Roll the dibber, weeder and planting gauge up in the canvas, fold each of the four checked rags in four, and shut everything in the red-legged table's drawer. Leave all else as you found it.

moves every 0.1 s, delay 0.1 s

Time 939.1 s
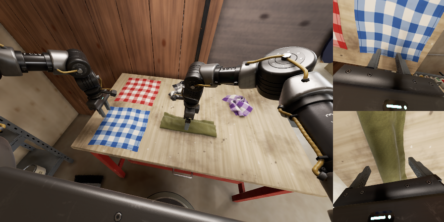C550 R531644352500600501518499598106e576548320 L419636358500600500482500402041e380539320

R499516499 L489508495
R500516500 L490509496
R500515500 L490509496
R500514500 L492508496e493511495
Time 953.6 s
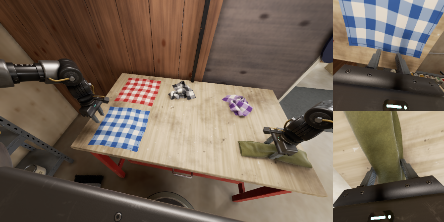C550 R633655315500600500518500598065e654554267 L411642355500600500482500402041e374544316

hold
hold
L500500500
R500500500500500500507
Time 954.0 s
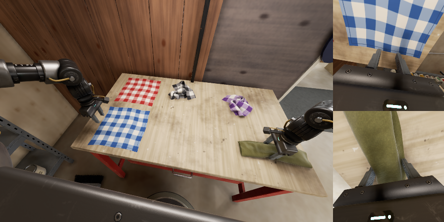C550 R633655315500600500518500598071e654554267 L411642355500600500482500402041e374544316

hold
R500500500500500500506
R500498500
R500497500
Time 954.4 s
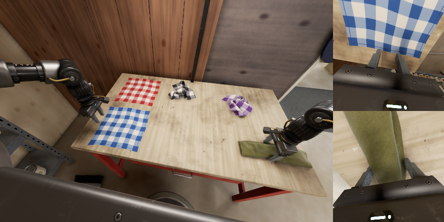C550 R633655315500600500518500598084e654553267 L411642355500600500482500402041e374544316

R500493499
R500489499
R499485500
R498483501
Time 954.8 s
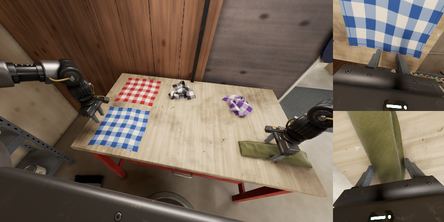C550 R632651315500600500518500598084e654552266 L411642355500600500482500402041e374544316

R495480501e499487500
R491478501500500500493
R484477503
R479477505500500500486
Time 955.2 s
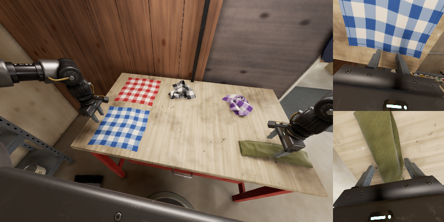C550 R629642315500600501518499598077e654546266 L411642355500600500482500402041e374544316

R477479505
R479482505
R484487503
R490492502
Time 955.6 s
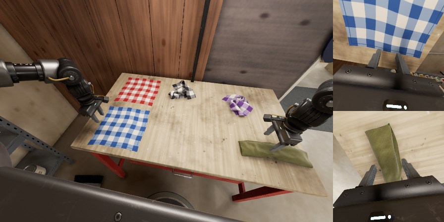C550 R621634317500600501518499598070e652542270 L411642355500600500482500402041e374544316

R496496501
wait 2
R500500500
hold
L501500500
L502500501 B500500501
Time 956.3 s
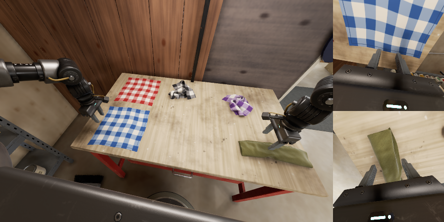C550 R619633318500600501518499598070e651542271 L411642355500600500482500402041e374544316

R499500501500499500500 B500500503
R498500503 L502500501 B500500506
R496500504 L502500502500501499500 B500500508
R496500504500499500500 L504500503 B500500509
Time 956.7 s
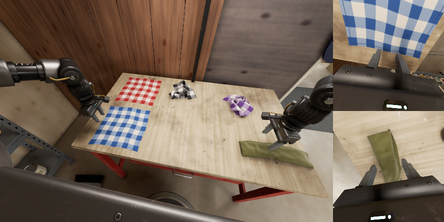C550 R619633318500600501517499599070e650541273 L412642355500600500482500402041e374544316

R497500503 L506500504500501500500 B500500510
R498500502 L509500505500502500500 B500500511
R498500502 L510500506500502500500 B500500513
R498500503500499500500 L511500507500503500500 B500500515
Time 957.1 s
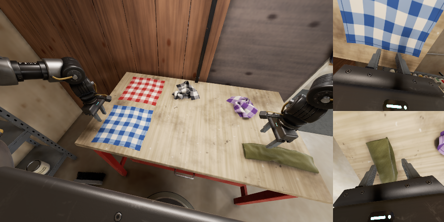C550 R618633320500600501516499599070e649541274 L415642357500600500480500402041e377544319

R497499503 L512500507500503500500 B500500516
R497499503 L514500508500503500500 B500500517
R497500502500499500500 L516499509500503500500 B500500518
R498500502 L518499510500504500500 B500500520
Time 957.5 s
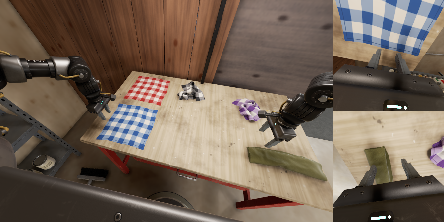C550 R617633321500600501515499599070e649541276 L420642360500600500476500403041e382544323

R498500502 L519500511500504500500 B500500520
R498500502 L520500511500504500500 B500500521
R498500502 L522500511500504500500 B500500522
R499500502500499500500 L522500510500504500500 B500500523
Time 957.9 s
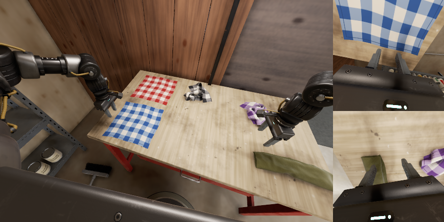C550 R616633322500600501515499599070e648541277 L428642365500600500470500404041e389544328

R499500501 L523500510500504500500e522497513 B500500523
R499500501 L524499511500505500500 B500500524
R499500501 L526499511501505500500 B500500524
L526501510500505500500 B500500524
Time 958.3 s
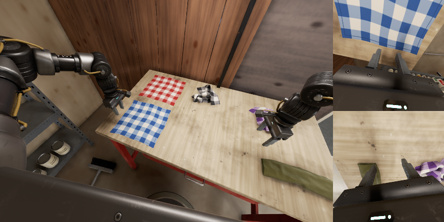C550 R615634322500600501514499599070e647542278 L438643370500600499464499407041e399544333

L527500510500505500500 B500500524
L527500510500505500500 B500500524
L527499509501505500500 B500500524
L527499509500505500500 B500500524
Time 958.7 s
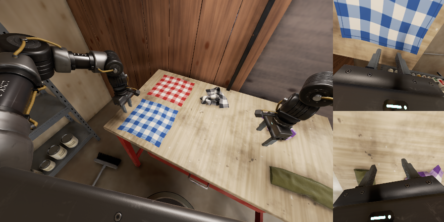C550 R615634322500600501514499599070e647542278 L449643374500600499458499409041e409545337

L527500508500505500500 B500500524
L527500508500505500500 B500500523
L527500507500505500500 B500500522
R501500499 L527500506500505500500 B501500522
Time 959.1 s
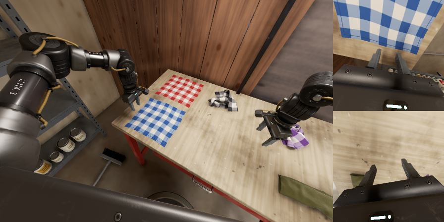C550 R615634322500600501514499599070e647542278 L460643377500600499451499413041e420546341

R502500498 L526500505501505500500 B501500521
R502500498 L526500506501504499500e524497503 B500500520
R501500498500501500500 L524500505500504499500e524497503 B499500518
R502499497 L523499504500504500500e525501502 B500500517
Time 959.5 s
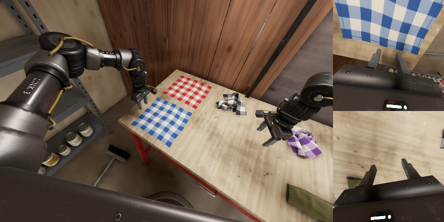C550 R616634322500600500514500599070e648541276 L471642379500600500446500416041e430545342

R502499497 L522499503500504500500 B500500516
R502501497 L521501503500504500500 B500500515
R502499498500501500500 L520499503500504500500 B500500513
R502500497 L518500502500503500500 B500500512
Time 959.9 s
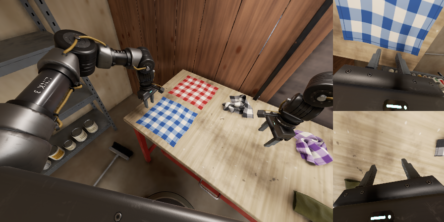C550 R616633321500600501515499599070e649541275 L480641381500600500441500419041e440545343

R502500497 L515500501500503500500 B500500510
R502500497 L514499501 B500500509
R503500497500501500500 L513500501500502500500 B500500507
R503500497 L511500501500502500500 B500500506
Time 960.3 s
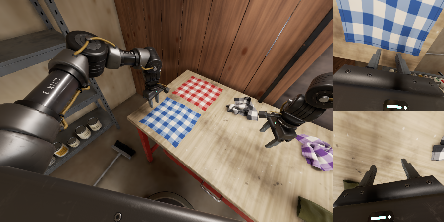C550 R618633320500600501516499599070e650542274 L486642382500600499438499422041e446546343

R503500496500501500500 L508500501501502500500 B500500504
R503499496500501500500 L507499500
R503499496 L505500500500501500500
R502500497500501500500 L504500500
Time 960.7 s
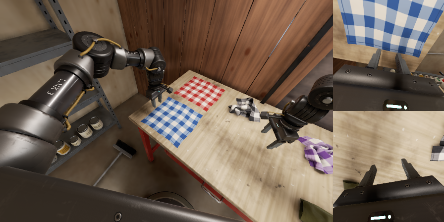C550 R619633318500600501517499599070e651542272 L490642382500600500436500423041e449546343

R502500498 L503500501
hold
hold
hold
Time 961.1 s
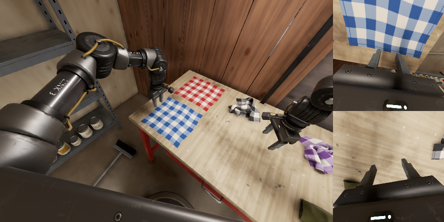C550 R619633318500600500518500598070e651542271 L491642382500600500436500423041e450547343

R495500502500501500500
R488501504500502500495
R478501508500504500500
R468501512500506500491 L500500501
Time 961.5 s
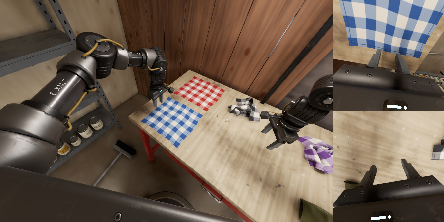C550 R616633319500600500520500598070e649542275 L491642382500600500436500423041e450547343

R459502516500507500500e477495533
R454502518500508500495e471490537 L500501501
R452502519500509500500e467493538
R451502518500510500496
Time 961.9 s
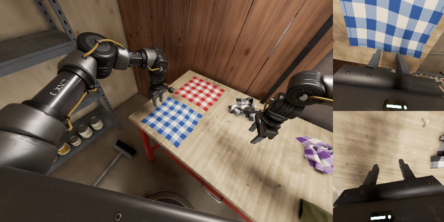C550 R599634325500600500530499595056e638540289 L491642382500600500436500423041e451547343

R451502518500509500500
R451502518500509501495 L501500501
R451503519500509501500
R451503519500509500495e460502528
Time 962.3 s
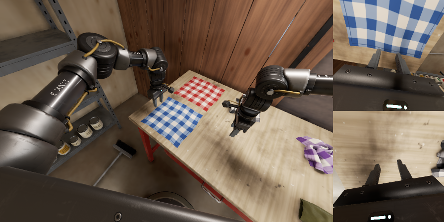C550 R579635333500600500543500590047e623542303 L491642383500600500436500423041e451547343

R451503519500509500500 L500501500
R453503518500509500500
R455506516500508500500 L501502500
R459508514501507500500 L501503501
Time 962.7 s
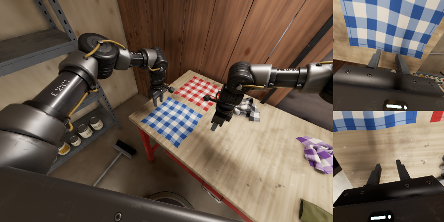C550 R560637340500600500554500584042e605544313 L491642383500600500436500423041e452547343

R464512513501506500500 L502506500
R468514511500505501497 L502507500
R469516510500504501500 L502509499
R472517509500503500500 L502509499
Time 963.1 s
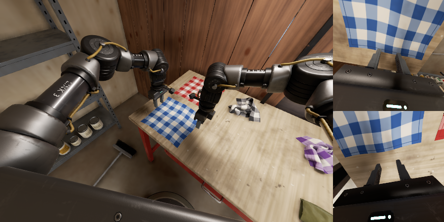C550 R545642346500600499561501579042e591550317 L492645383500600500436500423041e453550343

R476517508501503500500 L502510499
R481516506e478510505 L501510500
R488515504500502500500 L500511500
R493514502500501500500 L500512500
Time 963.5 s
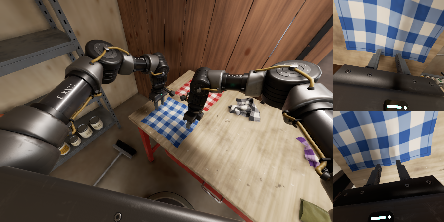C550 R535649349500600500564500577042e581555319 L493649383500600500436500423041e454553343

R498512500 L500512500
R500510500 L500511500
R500508500 L500508500
R500505500 L500504500
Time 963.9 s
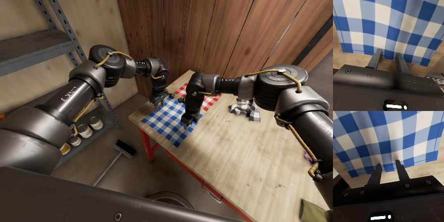C550 R534653349500600500564500576039e580558319 L492654383500600499436499423041e455556342

hold
hold
hold
R499501499 L500501499
R499502498 L499503498
